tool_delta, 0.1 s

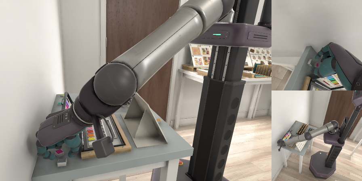R -162 270 350, -12 89 44, -96 0 -26, 15, tips 15 26 124, 15 68 125, 7 44 74, -10 40 66, -22 39 60. Base. Camera 300, 2 28 96, 100 -5 0

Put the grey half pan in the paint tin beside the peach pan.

R501501504501500503501t500500500i500500500m500500500r500500500l500500500 B500500500
